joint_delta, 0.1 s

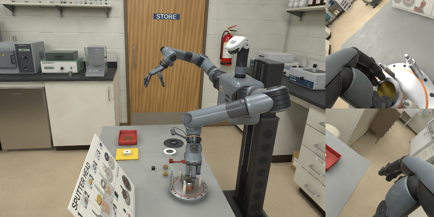R joints 72 101 -50 111 -88 71 -147, 522 -272 290, 0 -1 -100, 100 0 0, 96, tips 17 -13 122, 29 106 123, 6 107 125, -18 107 121. L joints 90 109 -105 115 -115 81 -66, 428 470 78, 2 -2 -100, -9 -100 2, 30, tips 17 -23 124, 26 -70 125, 6 -70 125, -13 -40 66. Torso joints 558. Base. Camera 636 1342 681, -10 -94 -33, -99 10 2

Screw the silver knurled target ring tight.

L487422513416586605659501t500500500i500501500m500500500r500500500 B500500500
